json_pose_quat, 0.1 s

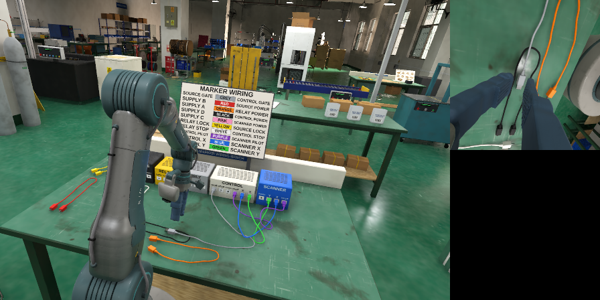R 389 -67 871, -27 8 -96, -93 25 28, 21. Base. Camera -337 -197 1481, 91 -3 -41, 0 -100 8
{"arm": {"position": [0.389, -0.067, 0.871], "rotation": [0.084, 0.603, -0.786, -0.112], "gripper": 0.021}, "base": [0.000, 0.000, 0.000]}

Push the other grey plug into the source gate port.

{"arm": {"position": [0.373, -0.063, 0.852], "rotation": [0.085, 0.609, -0.781, -0.112]}}
